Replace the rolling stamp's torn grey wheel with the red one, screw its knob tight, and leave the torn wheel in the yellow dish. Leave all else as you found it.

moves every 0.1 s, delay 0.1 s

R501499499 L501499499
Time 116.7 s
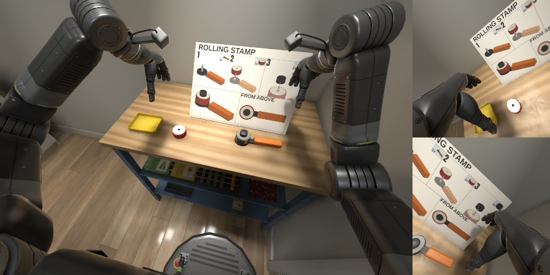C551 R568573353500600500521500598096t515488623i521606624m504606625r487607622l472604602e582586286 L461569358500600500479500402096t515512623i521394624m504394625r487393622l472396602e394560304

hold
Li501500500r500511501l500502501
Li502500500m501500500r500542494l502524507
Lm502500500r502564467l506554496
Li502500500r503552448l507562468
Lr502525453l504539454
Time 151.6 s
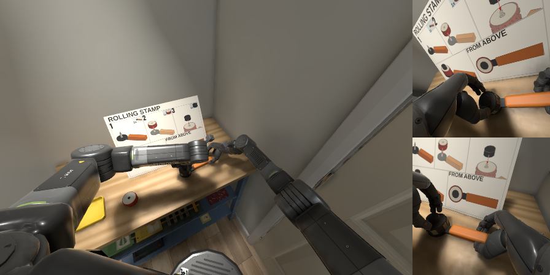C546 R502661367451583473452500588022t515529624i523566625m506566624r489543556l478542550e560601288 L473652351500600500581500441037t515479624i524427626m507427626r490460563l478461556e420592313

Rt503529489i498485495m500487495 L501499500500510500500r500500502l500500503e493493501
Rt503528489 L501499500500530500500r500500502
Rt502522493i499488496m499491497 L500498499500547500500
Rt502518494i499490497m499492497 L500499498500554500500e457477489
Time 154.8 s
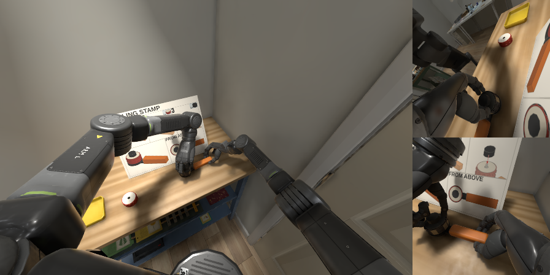C546 R502661367451583473452500588022t515528624i523566625m506566625r489543556l478542550e560601288 L473652351501600499526500597038t515480625i523427626m507427626r490459566l479461559e435574324

Rt502520493i499489496m499492497
Rt502520494
Rt503524492i498488496m500490497 Lt500496500i500503500m500504500
Rt503522493i498489497m500491497 Lt500494500i500506500m500506500
Rt503523492i499488496
Rt502522493i499489497 Lt500495500i500506500m500505500
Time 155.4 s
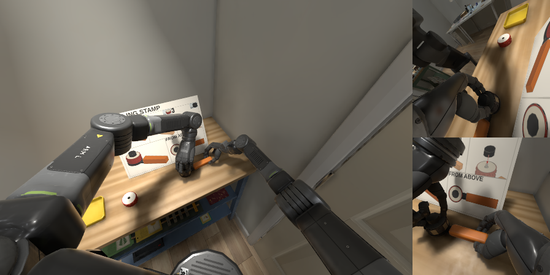C546 R502661367451583473452500588022t515528624i523566625m507566625r489543556l478542550e561601288 L473652351500600500526500597029t515475625i523431626m507431626r490459566l479461559e436574324

Lt501490498i500505499m499506498
Lt502474491i499512496m499513494r500500497l500500498
L501499499500496500500t503467486i498515494m499517492
L501498499500478500500t503472489i498512496m500514494r500500497l501500497
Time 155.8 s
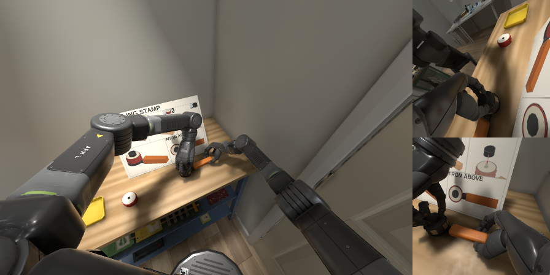C546 R502661367451583473452500588022t515528624i524566625m507566625r489543556l478542550e561601288 L473652351500600500524500597021t515471624i524436625m506434625r490459564l479461558e436574324

L500498499501458500500t503475491m500514495r500500497l501499497
Rt503524491i498487496m499490496 L499498499500447500500e463502491
Rt503521493i498489497m499491497 L500498499500446500500t502477492m500513496r500500497l500500498
L500497499500445500500t502480493i499509497m500511496r500500497l500500498
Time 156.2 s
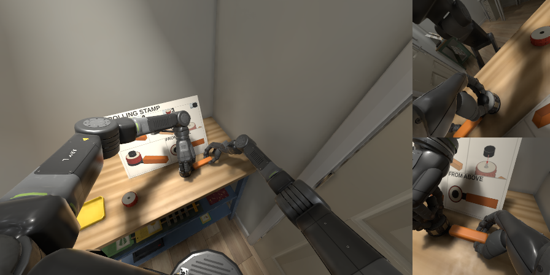C546 R502661367451583473452500588022t515528624i523566625m506566625r489543556l478542550e561601288 L473652351500600500458500591021t515471624i524435625m506434625r490459561l479460555e423575320

Rt503524492i499488496m500490497 L501497499500445500500t501483495i499508498m500510497l500500498e451500479
Rt504528490i499486495m500488496 L501498499501445499500t501486496i499506499m499509497r500499497l500499498
Rt504531488i498484495m499487495 L501498499501445499500t501488497m500508498l500499498e456490478
Rt504532487i498483494m499486494 L501498499501447499500t501489497i498505499m500507498
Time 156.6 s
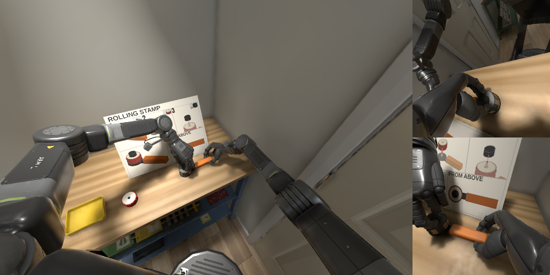C546 R502661367451583473452500588022t515529624i523566625m507566625r489543556l478542550e561601288 L474652351499600500406499534022t515472624i524435625m506434625r490459557l479460552e403574312

Rt504531487i498484494 L501497499501450500500t501491498i499504499m500505498r500499499l500499499e473480486
Rt503525491i499486496m500489496 L501498498500461500500t501492498i499502499l500499499e484474494
Rt502519494i499489497m499492498 L501497499500473499500t501492498r499499499
L501498499500479499500t501491498i499503499e499478503
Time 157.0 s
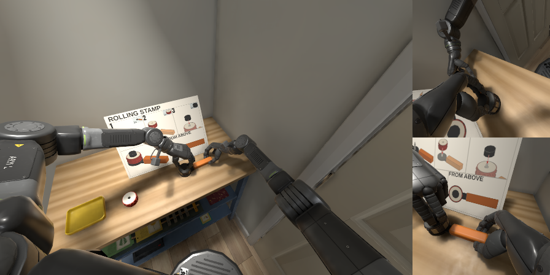C546 R502661367451583473452500588022t516529624i524566625m507566625r489543556l478542550e561601288 L474652351500600500403500477023t515472624i524435625m506434625r490458556l478458551e396565308

Rm499492497 L501498499500481500500t502488497i499505499m500507498
Rt502522492i498488496m500491496 L501499499500481500500t502482495i499508498m500509497r500499500
Rt501517495i499490497m500493498 L501499498500481500500
Rt501518495m500493498 L502499497499479500500t502482495m500510497
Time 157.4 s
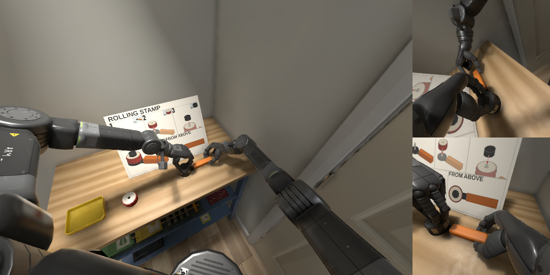C546 R502661367451583473452500588022t516528624i523566625m507566625r489543556l478542550e561601288 L474652351500600500412500452022t515472624i524436625m506434625r490457556l478458551e396559310

Rt501521493i499488496m499491497 L501498498500476500500t502484495m500509497
Rt502522493 L500499499500474500500i498506498
Rt502524491i498487496m499490496 L499498500500474501500t502487496m500507497
Rt502522493i498489497m499491497 L500499500500466501500t502488497i499506499
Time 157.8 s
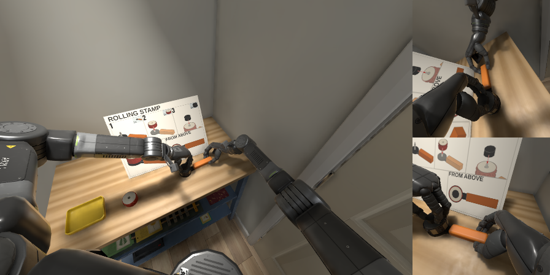C546 R502661367451583473452500588022t515528624i524566625m506566625r489543556l478542550e561601288 L474652351500600499431500427022t515471624i524435625m506434625r490457556l478458551e393566306

Rt502525491i498487496m499490496 L501499500500455501500t501487496m500508497e510524502
Rt502528489i498485495m499488495 L501499499501447500500t501484496i499508498m500509497
Rt503531487i498483494m499486494 L501498499501445500500t501485496e529524514
Rt503531487 L501499499500445500500t501486496i498507498
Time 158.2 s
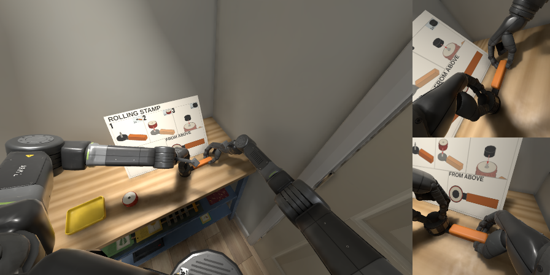C546 R502661367451583473452500588022t516529624i524566625m506566625r489543556l478542550e561601288 L474652351501600500490500401022t515471624i524435625m507434625r490457556l478458551e397576306

L501499499499446501500t501488497i498506498m499507498e541521517
Rt502530488 L501499498499446501500t502489497i498505498
Rt502528489i498484494m500487495 L501498498499446501500
L500499497499461501500t501489497m500507498e530514507
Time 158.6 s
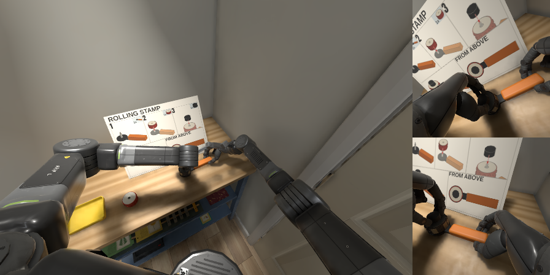C546 R502661367451583473452500588022t515529624i524566625m506566625r489543556l478542550e560601288 L474652351501600500571499429022t516472624i523435625m506434625r490457556l478458551e416588313

Rt502526490i498485495m500488496 Lt501486496i499506498
L499498499500496501500t500483495i499507498m500508497
hold
Rt502525491i498486496m499489496 Lt500485496m500507498
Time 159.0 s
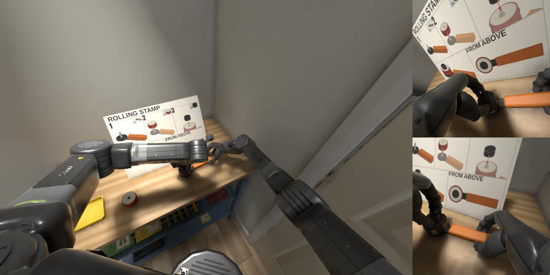C546 R502661367451583473452500588022t516529624i524566625m507566625r489543556l478542550e560601288 L474652351500600500581500442022t516472624i523435625m506435625r490457556l478458551e420589314

Lt500493498i500503499m500503499
Lt500501500i500499500m500499500
Rt501523492 Lt500501500m500499500
Ri498487496 Lt500501500i499498500m500498500
Rt501522492m499490496 Lt500501500i500498500m500498500
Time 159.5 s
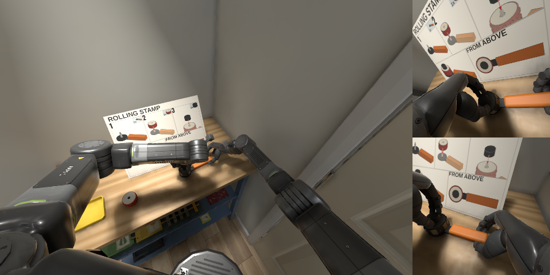C546 R502661367451583473452500588022t515529624i524566625m507566625r489543556l478542550e561601288 L473652351500600500581500441026t516475625i524434625m506434625r490457556l478458551e420589314

Lt500503500i500496500m500496500
Lt499505500i500494500m500494500r500502503l500502504
Rt502524492m499489496 Li500496501r500503504l500501503
Rt503526490i498486495 Lt499502500r500502506l501502506
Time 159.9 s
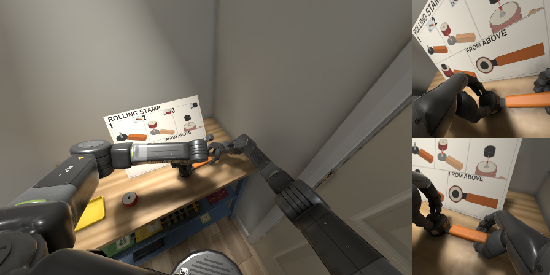C546 R502661367451583473452500588022t515529624i523566625m506566625r489543556l478542550e561601288 L473652351500600500581500441036t516479625i523428625m506428625r490459559l478460553e420589314

L501499499500501500500i500499500r500500504
Rm500488495 L501499499500516500500r500500503l500500503
Rt503528489i499485495 L501499499500537500500r500500502l500500502
Rt503529489m499487495 L500498499501550500500r500500502l500500502e462480491
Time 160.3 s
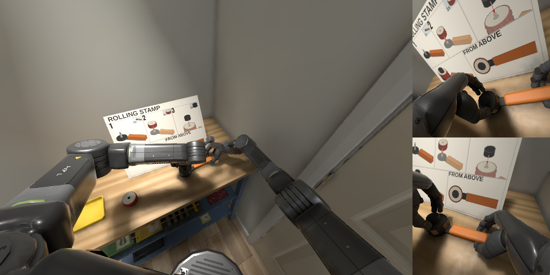C546 R502661367451583473452500588022t515529624i523566625m507566625r489543556l478542550e560601288 L473652351500600500564500423037t515479625i523427625m506427625r490460563l478460558e415587313

Rt502524492i499487496m499490496 L500498499501554500500r500500502
Rt502519494i498489497m499492497 L501498499500555500500r500500502e459476485
Ri498490497 L501498499500555500500
Rt502518494 L501498499500554499500e468474485
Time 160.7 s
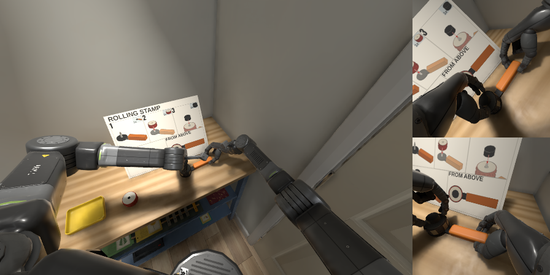C546 R502661367451583473452500588022t515528624i523566625m506566625r489543556l478542550e561601288 L474652351499600500501500400038t515479625i523427625m506427625r490460565l478461559e403580309

Rt502519494 L501499498500553499500
Rt502522493i499488496m500490497 L501498499500546499500
Rt502523492i499487496 L501498499500536499500e496475503
Rt502524492 L501498500500529499500
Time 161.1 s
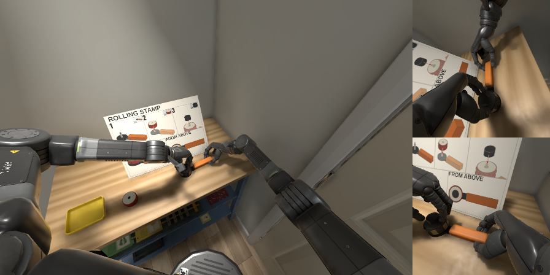C546 R503661367451583473452500588022t515528624i523566625m507566625r489543556l478542550e561601288 L474652351499600499432499427038t515479625i523427625m506427625r490460566l478461559e393567306

Rm499490496 L501498500500526499500
L501498500500524499500
Rt502523492 L500498500501521500500e511484510
Ri498488496 L500498501501518500500e504501503
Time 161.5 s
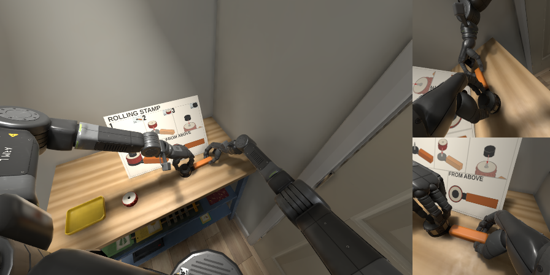C546 R502661367451583473452500588022t515528624i523566625m506566625r489543556l478542550e561601288 L474652351500600500411500455038t515479625i523427625m506427625r490460566l478461559e397558310

L501499498500518500500
Rm500491497 L501499498500518500500e495521494
Rt503528490i499486496m500489496 L501498498500519500500
Rt503524491i499487496m500490496 L500499499500525500500e502529496
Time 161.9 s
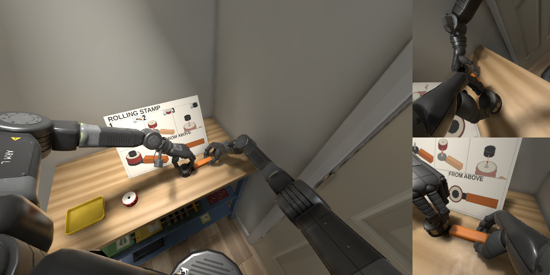C546 R502661367451583473452500588022t515528624i523566625m506566624r489543556l478542550e561601288 L474652351500600500403500476038t515479625i523427625m506427625r490460566l478461559e396562309

L501498499500537500500
Rt502523492m499490497 L501500498500547500500
Ri498488496 L502499499500553500500
L502499499500554500500
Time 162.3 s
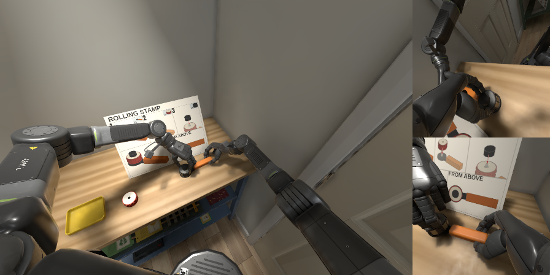C546 R503661367451583473452500588022t515528624i524566625m507566625r489543556l478542550e561601288 L474652351500600500405500531038t515479625i523427625m506427625r490460566l478461559e401572310

L501498499501554500500e546504523
Rt503522493m499491497 L501499499501555501500
L500499499501555501500
L501499499501555501500e548495516
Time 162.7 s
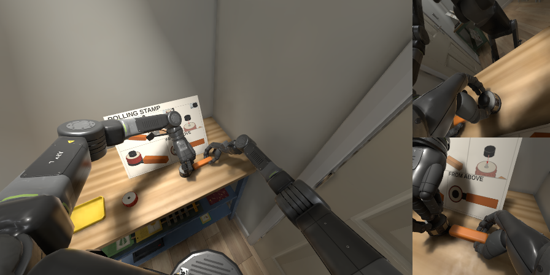C546 R502661367451583473452500588022t515528624i523566625m506566625r489543556l478542550e561601288 L474652351502600500464501593038t515479625i523427625m506427625r490460566l478461559e423576321

Rt503525491i499487496m499490496 L500499500501555502500
Rt504528489i499486495m499488495 L500498501501547502500e534491508
Rt504532487i498484494m499486494 L499498500501527502500
Ri498483494 L499498500
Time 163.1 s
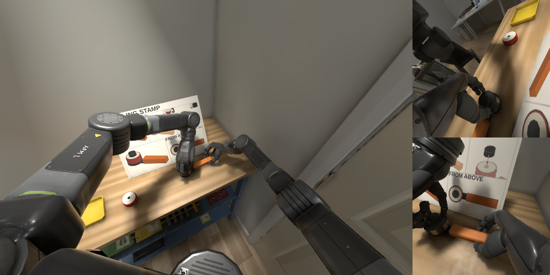C546 R502661367451583473452500588022t515529624i523565625m506566624r489543556l478542550e560601288 L474652351501600499525500597038t515479625i523427625m506427625r490460566l478461559e435572324

Rt504533486
Rt504532487
hold
Rt504529488i498485495m500488495 Lt500497500i500501500m500502500
Lt500494500i500504500m500505500
Rt503527490i498486496m500489496 Lm500505500
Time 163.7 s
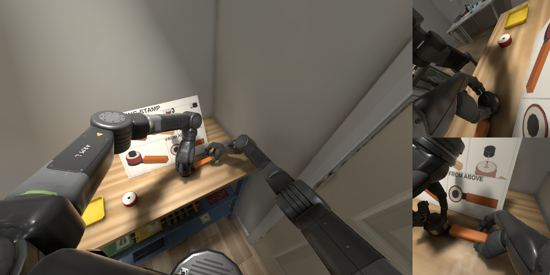C546 R502661367451583473452500588022t515529624i523565625m506566624r489543556l478542550e561601288 L473652351500600500526500597036t515478625i523428625m506428625r490460566l478461559e436572324

Rt502519494i499490497m500493498 Lt500495500i500504500m500505500
Lt500496500i500504500m500505500
Rt502518495 Lt500500499i500504501
Lt500494499i500501500m500503499
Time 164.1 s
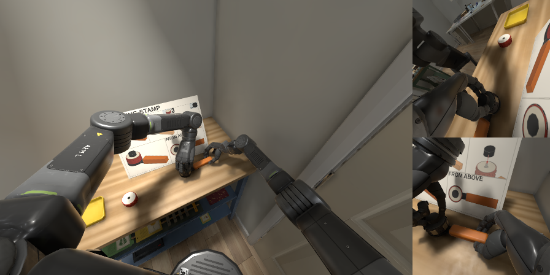C546 R502661367451583473452500588023t515528624i524566625m507566625r489543556l478542550e561601288 L473652351500600500526500597026t515474625i523433625m506433626r490460566l478461559e436572324

Lt502476492i499509497m500511495r500500498l501500499
Rt502521493m499492497 L501499499500499500500t504463485i498515494m499517492r500500497l501500497
L501499499500483500500t503467486i498514495m499516492
Rt503524491i498488496m499490496 L500498499500461500500t503471488i498512496m499516493r500500497
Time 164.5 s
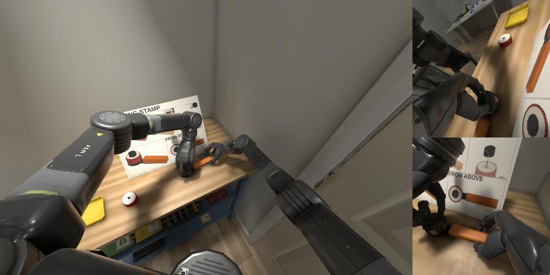C546 R502661367451583473452500588023t515528624i524565625m506566625r489543556l478542550e561601288 L474652351500600500523500597020t516470624i523435624m506434625r490460564l479461557e436572324

Rt504529489i498485495m499488495 L499498499500449500500t502474490i499511497m500515494r500500497l501500498e466503492
Rt504527491i498486496m500488496 L500498499500446499500t501479493i499508498m501512496l501499498
Rt504527490 L501498499500446499500r500500497l500499498e455499486
Rt504526490m500489496 L501498499500445500500t501483494i499506498m500510496l500500498
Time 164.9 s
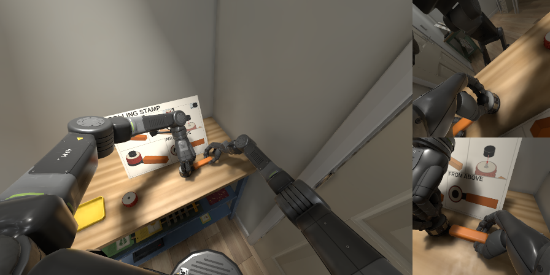C546 R502661367451583473452500588022t515529624i523566625m507566625r489543556l478542550e561601288 L473652351500600500445500583021t516470624i524435625m506433625r490460560l479460554e419574319

Rt504527489i498486495m499488495 L501498499501445500500t500486496i499505499m499509497r500499497l500500498
Rt504528489i498485495 L501497499501446499500t500489497i499504499m500508497l500499498e455493477
L501497499500447499500t500490497r500499498l500499498
L501498500500450500500t500489497i499503499r500499498e471483484
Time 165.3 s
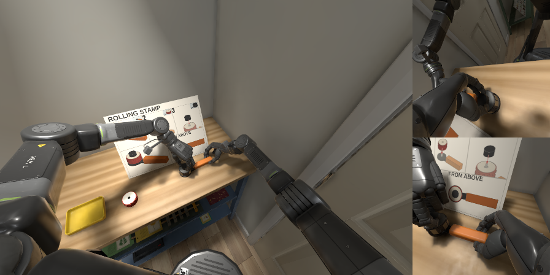C546 R503661367451583473452500588022t516529624i523566625m507566625r489543556l478542550e561601288 L473652351499600500402499520022t515471624i523435625m507434625r490459557l479459552e401571311

Rt503524491i498486495m499489496 L502499499500458499500t500488497l500499499
Rt502521493i499488496m499491497 L502498499501469499500t501484496i499505499m499509497r499499499e491481497
Rt502518495i499490497m500493498 L502498499501478499500t502480494i499507498m499511496r499498499
L501498500500481500500t502479494
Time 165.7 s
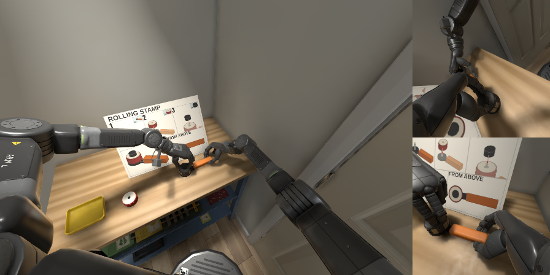C546 R503661367451583473452500588022t516529624i523566625m506566625r489543556l478542550e561601288 L474652351500600500403500475022t515471624i523435625m506434625r490458556l478458551e396565308

Rt502520493i499489496m500492497 L501499499500481500500t502483495i500505498m500510496e504483505
Rt501519494i499489497 L501498498500481500500t501487496i500503499m500508497
Rt501520493 L502498497499479500500t501488497
Rt502524491i498487496m499490496 L501499498499476500500
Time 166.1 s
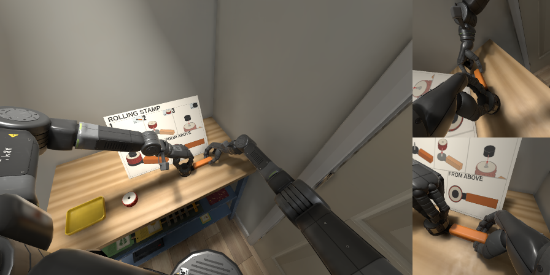C546 R502661367451583473452500588023t516528624i524566625m507566625r489543556l478542550e561601288 L474652351500600499415499447022t515471624i524435624m507434625r490457556l478458551e395560309

L500498500500474500500t502487497m499509497
L499498501501474500500
Rt502525491i498486496 L500499500501468500500t502486496i499504499e501521496
Rm500489496 L501499499500457500500t501487497
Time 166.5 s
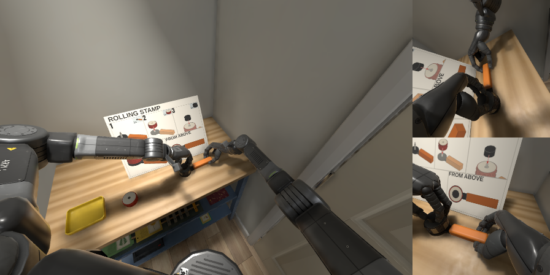C546 R502661367451583473452500588022t516529624i523566625m506566625r489543556l478542550e561601288 L474652351500600499443499418022t515471624i524435625m506433625r490457556l478458551e393569305

L502498499500448500500
Rt502524492 L501498499501445500500t501486496i499505499m500510496e528525513
L501498499501445501500t501485496i499506499m500511496
Rt502527490i499485495m499488496 L500498500500446501500
